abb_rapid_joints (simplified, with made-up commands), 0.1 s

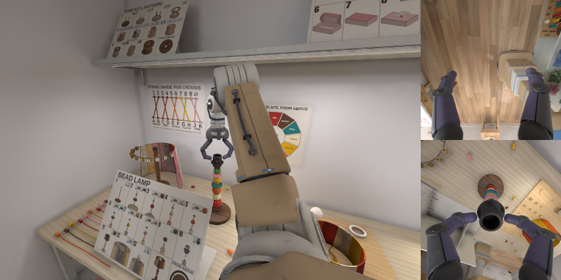R joints -26 145 -63 68 28 68 -69, 261 -696 285, -1 0 -100, -89 -46 0, 45, tips 0 -31 130, 0 31 131. L joints 139 28 -137 75 -83 44 -147, 436 362 296, 0 0 -100, 0 -100 0, 126, tips 0 75 146, 0 -74 147. Torso joints 483. Base. Head -69 19. Camera 56 -88 595, 34 -88 -33, -93 -36 0
T_ROB_R: MoveAbsJ [-26.1,145.1,-62.7,67.6,27.7,67.8,-68.9], v10, fine, tool0;
T_ROB_R: g_MoveTo 45.3;
T_ROB_R: Set_thumb [0.0,-31.4,129.9];
T_ROB_R: Set_index [0.0,30.5,130.7];
T_ROB_L: MoveAbsJ [139.2,27.6,-136.7,75.5,-83.4,44.3,-147.1], v10, fine, tool0;
T_ROB_L: g_MoveTo 126.1;
T_ROB_L: Set_thumb [0.0,74.6,146.0];
T_ROB_L: Set_index [0.0,-74.1,146.5];
Set_torso [482.6];
Set_base [0.0,0.0,0.0];
Set_head [-68.7,18.9];

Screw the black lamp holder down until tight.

T_ROB_R: MoveAbsJ [-28.1,144.7,-66.4,65.4,39.2,66.9,-87.7], v150, fine, tool0;
T_ROB_R: g_MoveTo 45.1;
T_ROB_R: Set_thumb [0.0,-31.3,129.9];
T_ROB_R: Set_index [0.0,30.3,130.7];
Set_head [-68.7,19.1];
